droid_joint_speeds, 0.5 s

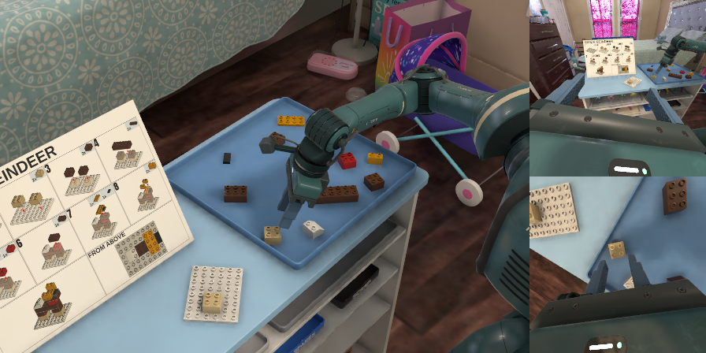R joints 41 63 -44 121 -119 87 44, 441 -286 72, 32 3 -95, 6 -100 -1, 37. L joints -34 50 48 130 129 -51 113, 361 292 266, 63 -78 -7, -77 -59 -24, 110. Torso joints 251. Base. Camera 482 741 1039, 0 -76 -65, -100 -1 2

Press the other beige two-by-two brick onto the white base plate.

[-0.04, -0.04, -0.03, -0.06, -0.07, -0.06, -0.02, 0.66, 0.00, 0.00, 0.00, 0.00, 0.00, 0.00, 0.00, 0.00, 0.000, 0.000, 0.000, 0.000]
